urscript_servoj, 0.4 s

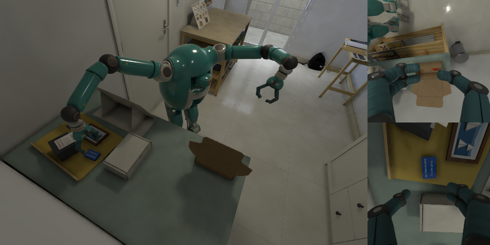R joints 43 122 -83 65 -40 68 1, 168 -776 994, 1 0 -100, -57 82 -1, 74, tips 0 -46 145, 12 45 147, -12 45 147. L joints 99 66 -64 85 -61 87 57, 509 161 1138, 1 -43 -91, 98 19 -7, 30, tips 0 24 129, 12 -23 131, -12 -23 131. Torso joints 478. Base. Camera 838 -715 1794, -50 43 -75, 58 81 7
servoj([0.7445, 2.1275, -1.4416, 1.1289, -0.6961, 1.1939, 0.0199]) # right
rq_move(106) # right
set_thumb([0.000, -0.046, 0.145]) # right
set_index([0.012, 0.045, 0.147]) # right
set_middle([-0.012, 0.045, 0.147]) # right
servoj([1.7258, 1.1449, -1.1108, 1.4775, -1.0731, 1.5144, 0.9947]) # left
rq_move(195) # left
set_thumb([0.000, 0.024, 0.129]) # left
set_index([0.012, -0.023, 0.131]) # left
set_middle([-0.012, -0.023, 0.131]) # left
set_torso([0.478])
set_base([0.000, 0.000, 0.0000])

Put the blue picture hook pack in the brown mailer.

servoj([0.7400, 2.1117, -1.4789, 1.0977, -0.6675, 1.1799, -0.0221]) # right
rq_move(105) # right
servoj([1.7270, 1.1436, -1.1114, 1.4773, -1.0738, 1.5150, 0.9961]) # left
rq_move(194) # left
set_base([0.000, 0.000, -0.0001])
